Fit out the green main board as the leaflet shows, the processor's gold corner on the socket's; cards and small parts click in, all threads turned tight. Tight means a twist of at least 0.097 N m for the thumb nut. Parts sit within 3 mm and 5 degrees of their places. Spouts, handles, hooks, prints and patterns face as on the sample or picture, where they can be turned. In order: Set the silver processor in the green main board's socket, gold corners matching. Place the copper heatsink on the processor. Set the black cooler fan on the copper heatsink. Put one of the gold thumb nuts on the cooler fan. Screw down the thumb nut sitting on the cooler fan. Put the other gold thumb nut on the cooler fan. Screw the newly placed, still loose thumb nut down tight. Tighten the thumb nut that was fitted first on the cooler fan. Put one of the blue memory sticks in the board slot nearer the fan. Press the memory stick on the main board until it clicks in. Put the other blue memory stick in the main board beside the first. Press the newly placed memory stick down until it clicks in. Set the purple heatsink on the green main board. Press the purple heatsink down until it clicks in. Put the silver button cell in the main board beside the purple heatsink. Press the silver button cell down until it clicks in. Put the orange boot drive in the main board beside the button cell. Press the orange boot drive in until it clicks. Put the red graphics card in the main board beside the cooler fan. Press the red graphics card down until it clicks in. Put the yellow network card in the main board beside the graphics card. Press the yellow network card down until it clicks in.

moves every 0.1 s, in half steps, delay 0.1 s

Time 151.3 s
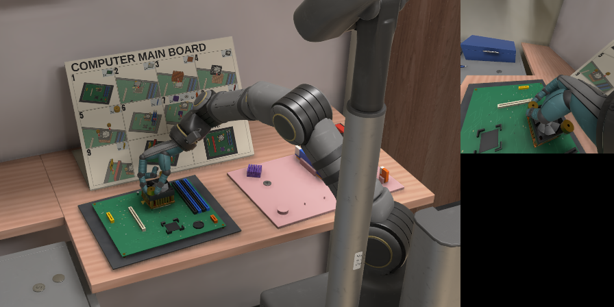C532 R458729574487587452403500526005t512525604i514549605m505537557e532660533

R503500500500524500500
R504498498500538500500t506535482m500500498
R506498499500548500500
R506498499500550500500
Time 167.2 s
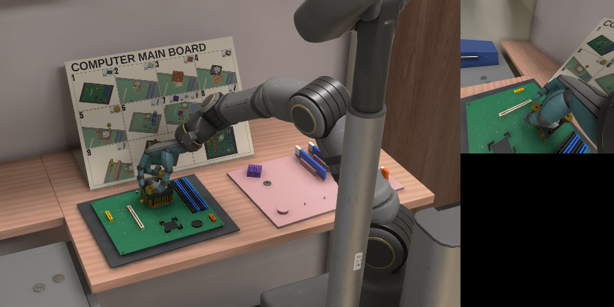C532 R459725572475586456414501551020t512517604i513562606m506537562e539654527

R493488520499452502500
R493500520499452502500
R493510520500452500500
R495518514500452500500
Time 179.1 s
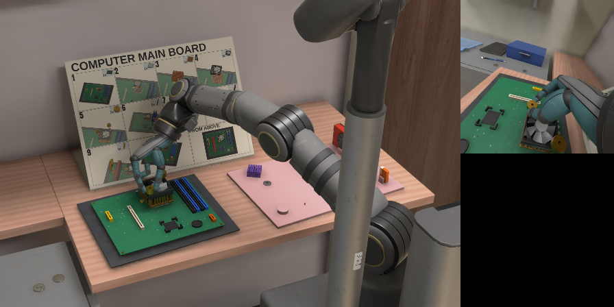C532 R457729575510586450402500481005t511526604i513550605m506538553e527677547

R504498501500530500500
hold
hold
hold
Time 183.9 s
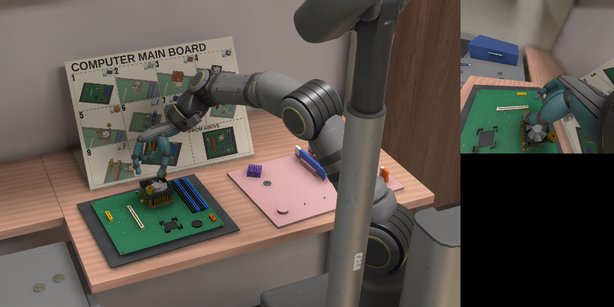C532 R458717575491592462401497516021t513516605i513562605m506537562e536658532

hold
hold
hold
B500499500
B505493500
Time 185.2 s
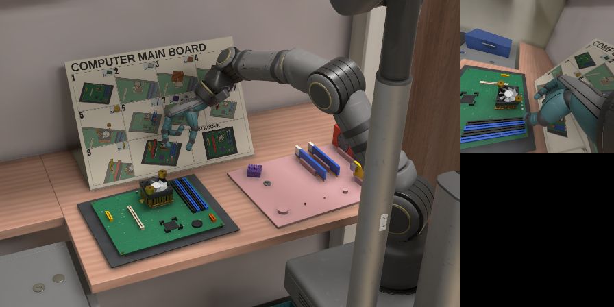C532 R473716601491592462401496513021t513516605i513562605m506537562e551658558

hold
hold
hold
hold
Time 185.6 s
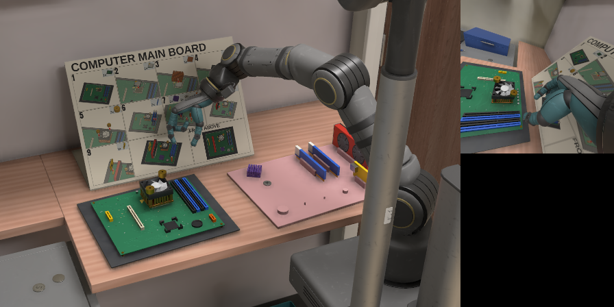C532 R475716604491592463401496513021t513516605i513562605m506537562e553658561

R508492503t500503500i500497500
R519486504t500505500i500495500
R546486511503494500500t500505500i500495500
R576494518507490500500t500505500i500495500
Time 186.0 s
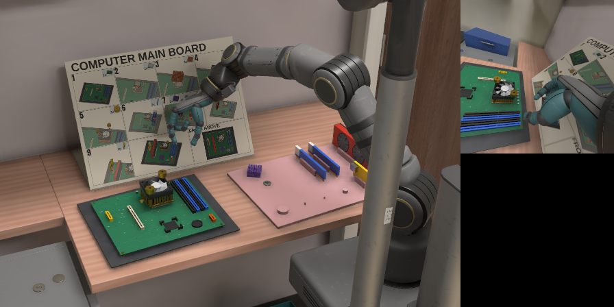C532 R475715604491592463401496513017t513518605i513560605m506537562e553657561

R604504524512482501500t500503499
R619512527516476502500t500511497i501489497m500500498
R628516529519470501500t500501500i500498500m499500500
R629518530519468501500t500508498i501491497m500500499
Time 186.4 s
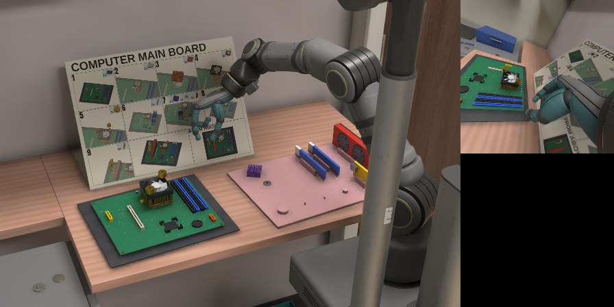C532 R490715608494594467400495505008t513525604i513553605m506537562e559653561

R632518530519468501500t500497501i500504501m500500501
R632518530519470501500
R632518530520470500500i499506502
R632518530520470500500
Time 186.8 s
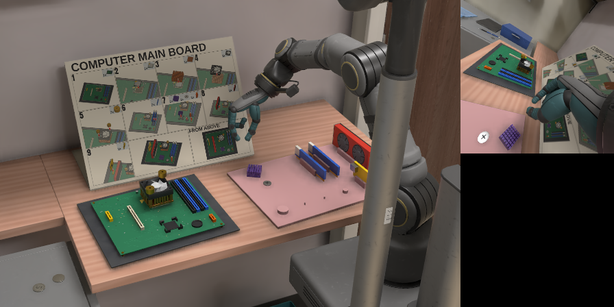C532 R511719613497597477401494487005t513527604i513552605m505537562e566651561

R632518530520470500500e521498508
R632520530519468501500
R632520530519468501500
R629522530519470501500
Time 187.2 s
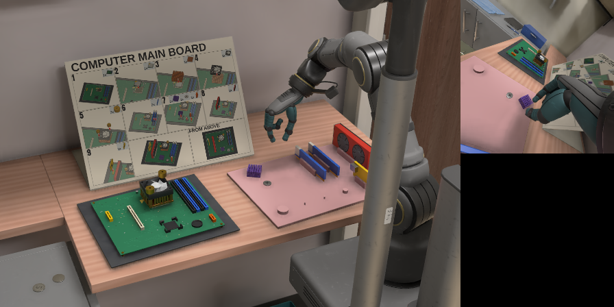C532 R532722618499599489405496470008t513525604i513555606m505537562e571650562

R622524527517476500500
R605528525513480499500
R574530517
R545530510
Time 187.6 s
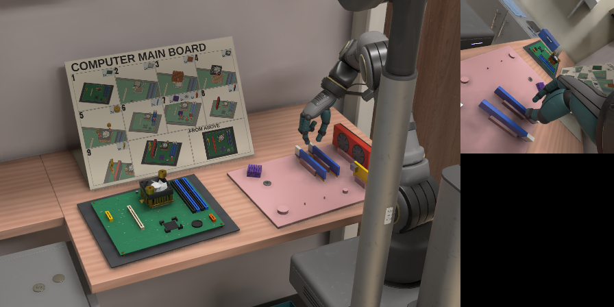C532 R552726623499600498410499456008t513525604i513555606m505537562e574651566

R519522504
hold
hold
hold
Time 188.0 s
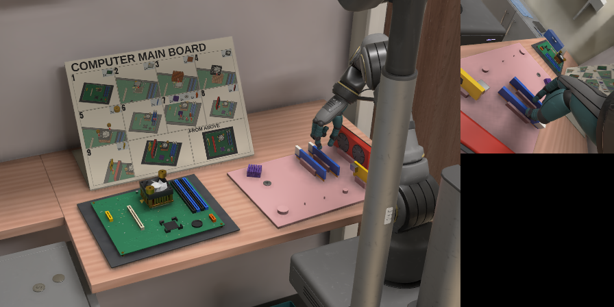C532 R558730624500600500411500454008t513525604i513555606m505537562e575652568

hold
hold
hold
R496500502
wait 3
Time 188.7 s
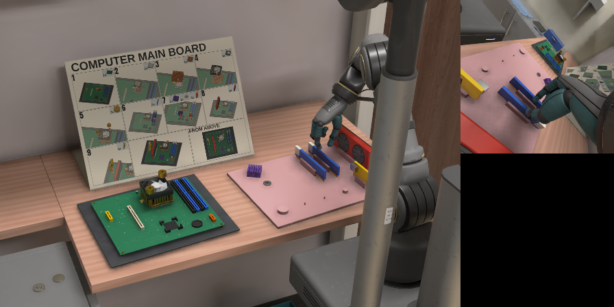C532 R558730625500600499411500454008t513525604i513555606m505537562e574652568

hold
R501506498502500501500
R501512498
R501524498
R500532500
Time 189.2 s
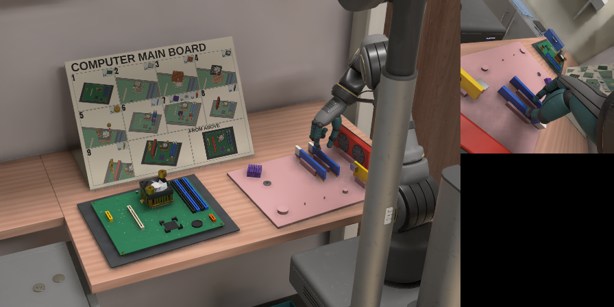C532 R557731624500600500411500454008t513525604i513555606m505537562e574652568

R502532501
R502526501
hold
hold
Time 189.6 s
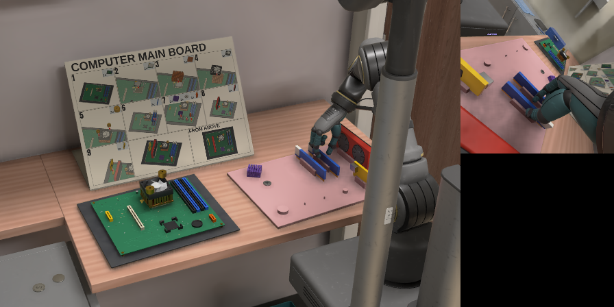C532 R558736624500600500411500454008t513525604i513555606m505537562e574653570

R500502500
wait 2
Rt500504500i501494500
hold
Ri501494500
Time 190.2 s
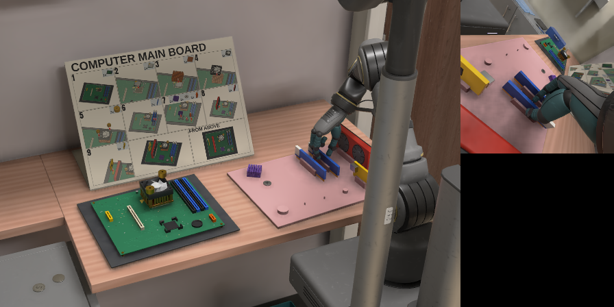C532 R558737624500600500411500454007t513525604i513554606m505537562e574653570

Rt500503501i501494500
Rt499503501i500494500
Rt499504500i500494499
Rt500502499i500497499
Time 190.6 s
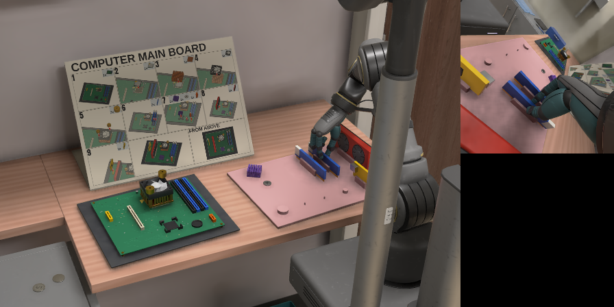C532 R558736624500600500411500454000t513529605i514547606m505537562e574653570

Rt501507498i501494498m500500499
Rt501509497i501492497m500500497
hold
Rm500500497
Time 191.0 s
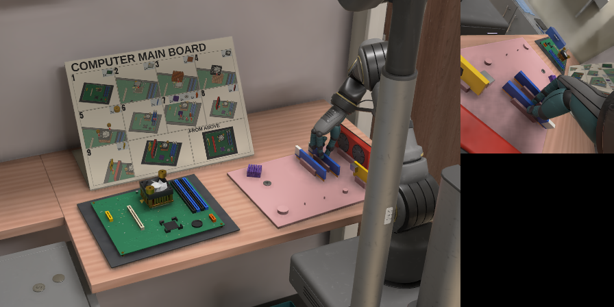C532 R558737624500600500411500454000t513530605i514545606m505537561e574653570

Rm500500497
Ri502491497
hold
Rm500500497
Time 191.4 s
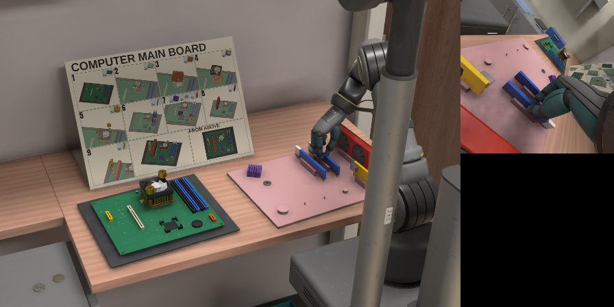C532 R558737624500600500411500454000t513531605i514545606m505537557e574653570

hold
R500496500
R500486500
R498470499
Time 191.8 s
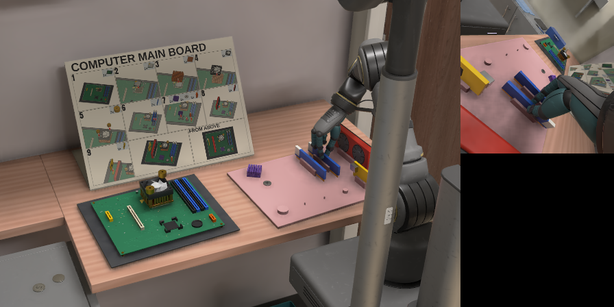C532 R558736624500600500411500454000t513531605i515545606m506537555e574653570

R485444494
R465426484
R429434468
R398458453
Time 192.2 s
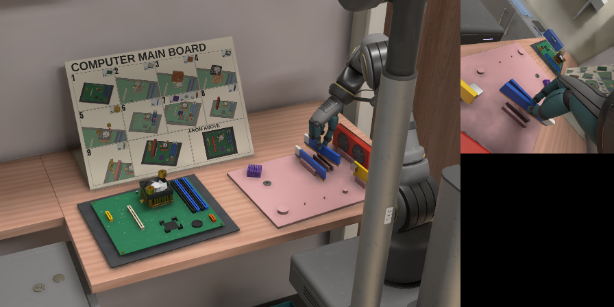C532 R554728623500600500411500454000t513531605i515545606m506537555e575651567

R375484443500502500500
R366498439
R364502438
R364504438e474496474
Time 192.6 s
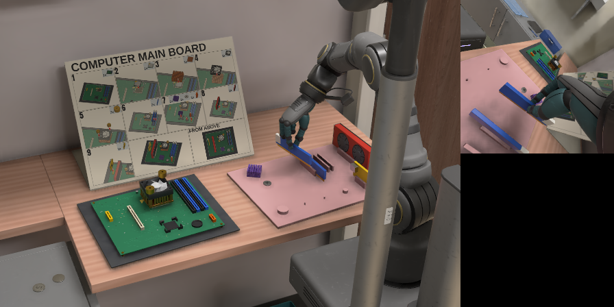C532 R535724614500600501411500454000t512531605i515545606m506537555e574648559

R366504439
R366504439
R366504439500502500500
R366506439t502508498i500492497
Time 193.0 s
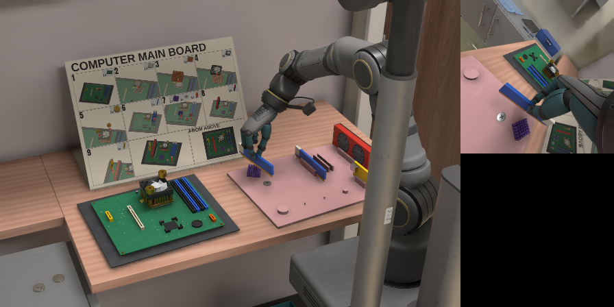C532 R513725604500600500411500454000t512531605i515545606m506537555e570648555

R366506439
R368506440
R374508442
R386514449
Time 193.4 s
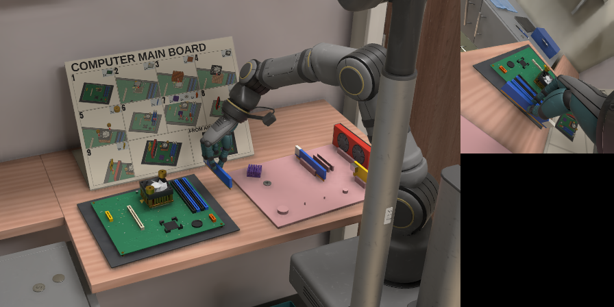C532 R491726593501600500411501455000t513530605i514545606m506537555e563650555

R417522461
R449526478
R479520492
hold
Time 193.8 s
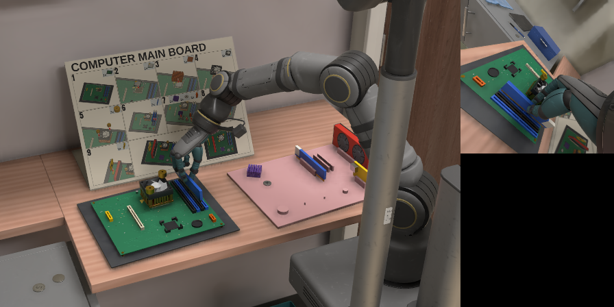C532 R477730587501600500411501455000t513530605i514545606m506537555e555653555

hold
hold
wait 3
R504498501
hold
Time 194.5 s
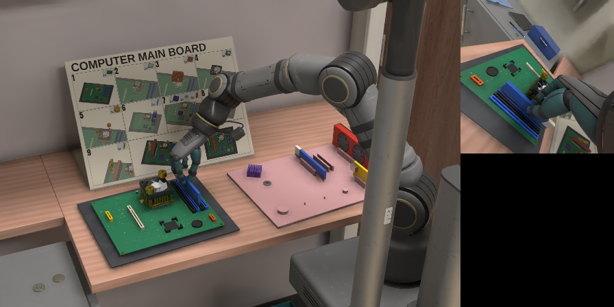C532 R476731587500600500411500455000t513530605i514545606m506537555e555654556

hold
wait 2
R502500501499502502500
R502502501496504505500
R500504500497506508500
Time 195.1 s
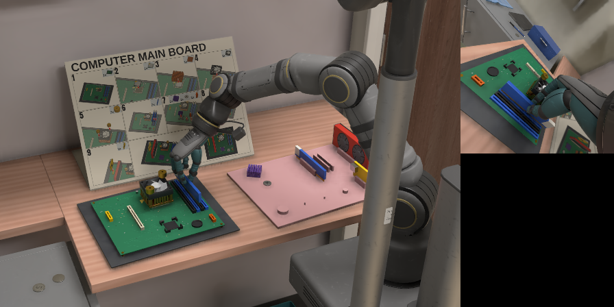C532 R477731587500600500411500455000t513530605i514545606m506537555e555654556

R500506500496506509500
R500508500497504508500
R502508501
R502508501
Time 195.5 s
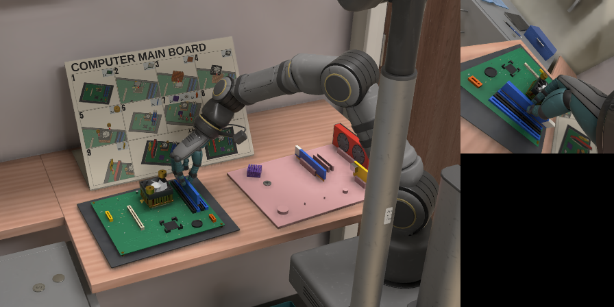C532 R476732587496600498409495458000t513530605i514545606m506537555e556653556

R502510501e492502497
R502508501
hold
hold
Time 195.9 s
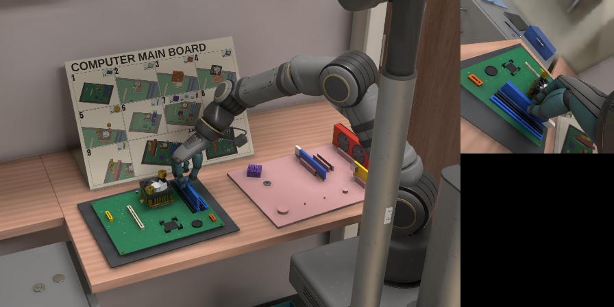C532 R476733587495600498409495458000t513530605i514545606m506537555e555654556

hold
Rt501506498i501494498
Rt500502499i500498499
Rt500499500i500501500
Rt500499500i500501500
Rt500498500i500502500
